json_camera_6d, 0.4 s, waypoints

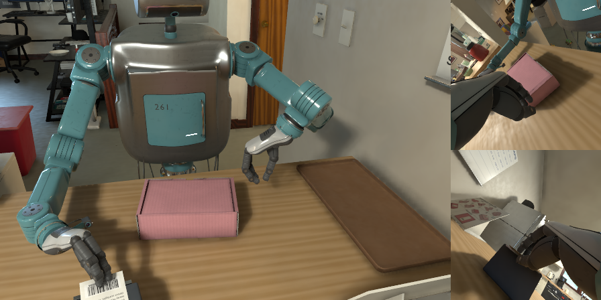R -227 235 640, 63 74 -24, 41 -57 -71, 2, tips 15 37 124, 24 55 126, 6 54 125. L 87 64 858, 3 88 47, 100 -5 3, 9, tips 15 -35 125, 21 -58 125, 4 -58 126. Base. Camera 593, 1 -88 -47
{"right": {"position": [-0.227, 0.235, 0.640], "rotation": [0.665, -0.348, 0.661, 0.408, -0.572, -0.712], "gripper": 0.002, "thumb": [0.015, 0.037, 0.124], "index": [0.024, 0.055, 0.126], "middle": [0.006, 0.054, 0.125]}, "left": {"position": [0.087, 0.064, 0.858], "rotation": [-0.055, -0.465, 0.883, 0.998, -0.055, 0.034], "gripper": 0.009, "thumb": [0.015, -0.035, 0.125], "index": [0.021, -0.058, 0.125], "middle": [0.004, -0.058, 0.126]}, "base": [0.000, 0.000, 0.000]}

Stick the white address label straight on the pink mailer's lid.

{"right": {"position": [-0.228, 0.235, 0.641], "rotation": [0.665, -0.348, 0.661, 0.408, -0.572, -0.712], "gripper": 0.000, "thumb": [0.017, 0.056, 0.116], "index": [0.022, 0.045, 0.121], "middle": [0.005, 0.045, 0.120]}, "left": {"position": [0.087, 0.064, 0.858], "rotation": [-0.064, -0.465, 0.883, 0.997, -0.059, 0.041], "gripper": 0.008, "thumb": [0.015, -0.035, 0.125], "index": [0.021, -0.058, 0.125], "middle": [0.004, -0.058, 0.126]}, "base": [0.000, 0.000, 0.000]}
